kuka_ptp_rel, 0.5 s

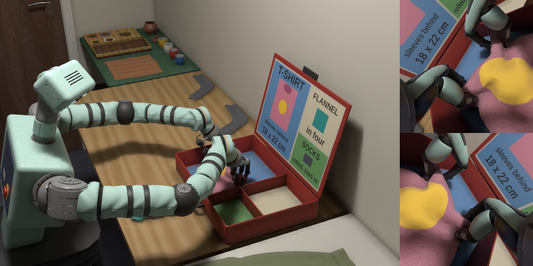R joints 92 36 -63 67 79 -71 54, 718 -59 809, -1 0 -100, 95 33 0, 9, tips 12 17 104, 18 38 104, 3 39 106. L joints 89 34 -56 66 76 -74 51, 718 56 810, 0 0 -100, -94 35 0, 6, tips 13 -21 104, 18 -39 105, 3 -40 106. Torso joints 121. Base. Camera 44 -1393 1882, 32 80 -51, 93 -38 -2

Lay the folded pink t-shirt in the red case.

R: PTP_REL {A1 -0.05, A2 -0.70, A3 0.03, A4 -1.50, A5 -0.06, A6 0.64, A7 -1.05}
R: GRIP(0.0)
R: SET_thumb({thumb_x -0.3, thumb_y -2.2, thumb_z 2.0})
R: SET_index({index_x 0.6, index_y 2.4, index_z 2.0})
R: SET_middle({middle_x -0.7, middle_y 2.1, middle_z 0.7})
L: PTP_REL {A1 0.04, A2 -0.64, A3 0.03, A4 -1.55, A5 -0.10, A6 0.74, A7 -1.12}
L: GRIP(0.0)
L: SET_thumb({thumb_x -0.1, thumb_y 2.3, thumb_z 1.6})
L: SET_index({index_x 0.5, index_y -2.6, index_z 2.0})
L: SET_middle({middle_x -0.5, middle_y -2.1, middle_z 1.5})
